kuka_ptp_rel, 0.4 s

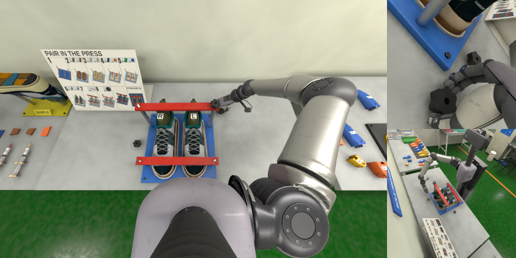R joints 103 37 31 78 -6 -41 -107, 501 -156 818, 0 0 -100, 3 100 0, 37, tips 13 15 104, 20 66 106, 5 62 106, -9 34 56. Torso joints 792. Base. Head 0 66. Camera 111 -2 1441, 41 0 -91, 0 -100 0

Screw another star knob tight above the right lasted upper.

GRIP(31.4)
SET_thumb({thumb_x 0.1, thumb_y -2.0, thumb_z 0.1})
SET_index({index_x 0.0, index_y -7.0, index_z 0.0})
SET_middle({middle_x 0.0, middle_y -0.2, middle_z -0.9})
